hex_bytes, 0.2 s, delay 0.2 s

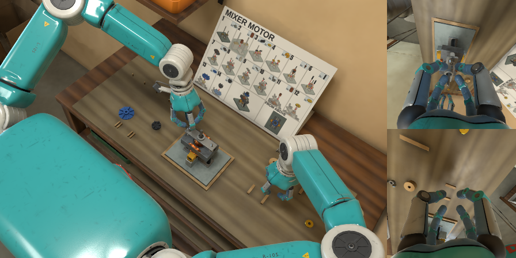R 281 913 406, 0 100 0, -89 0 -46, 32, tips 0 -22 124, 22 0 123, 0 23 123, -23 0 123. L 38 855 580, 20 96 -17, -25 22 94, 23, tips 0 18 123, 18 0 123, 0 -18 123, -18 0 123. Base. Camera 1034, 5 84 54, 100 -6 0

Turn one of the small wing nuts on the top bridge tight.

800800800800800800BE980080080080080080080080080080080080081481B899800800800CFD800800800800800800800800800800800800800800800
